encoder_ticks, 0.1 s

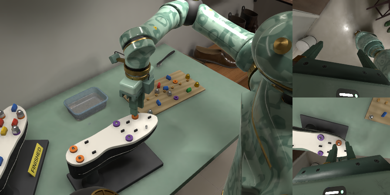R joints 113 40 -90 117 -115 112 54, 435 -147 199, 0 1 -100, -25 -97 -1, 27. L joints 126 13 70 109 23 116 14, 202 580 300, 0 0 -100, 0 -100 0, 110. Torso joints 259. Base. Camera 273 466 787, 16 -74 -66, -97 -23 2
3331,2509,1020,3376,737,3325,2664,27,3483,2192,2841,3291,2315,3368,2206,110,259,0,0,2048

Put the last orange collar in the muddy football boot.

3359,2594,1014,3410,747,3345,2603,32,3483,2191,2840,3291,2315,3368,2206,110,259,0,0,2048
